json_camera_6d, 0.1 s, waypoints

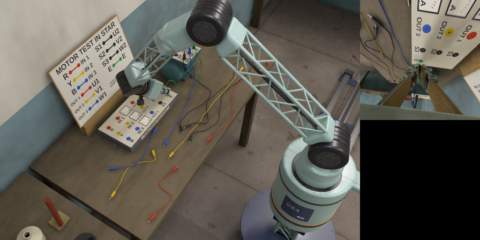R -71 -140 1871, 37 2 93, -84 -42 34, 10. Base. Camera 2281, -1 -62 -78
{"arm": {"position": [-0.071, -0.140, 1.871], "rotation": [-0.397, 0.907, 0.142, -0.840, -0.421, 0.342], "gripper": 0.010}, "base": [0.000, 0.000, 0.000]}

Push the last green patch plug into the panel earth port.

{"arm": {"position": [-0.071, -0.138, 1.872], "rotation": [-0.437, 0.882, 0.174, -0.837, -0.470, 0.280], "gripper": 0.000}, "base": [0.000, 0.000, 0.000]}
